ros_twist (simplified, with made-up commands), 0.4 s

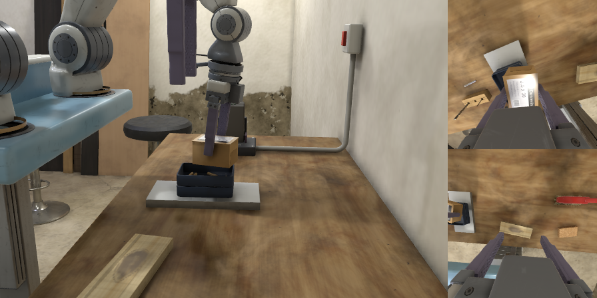R 572 -210 315, 0 0 -100, 0 -100 0, 80. L 578 110 132, -13 3 -99, -24 -97 0, 59. Camera 665 -758 367, -7 96 -27, 100 8 1

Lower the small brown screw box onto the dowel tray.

right_twist: {linear: {x: 0.000, y: 0.000, z: 0.000}, angular: {x: 0.00, y: 0.00, z: 0.00}}
right_gripper: {position: 0.080}
left_twist: {linear: {x: -0.043, y: 0.052, z: -0.017}, angular: {x: 0.01, y: 0.00, z: 0.49}}
left_gripper: {position: 0.056}
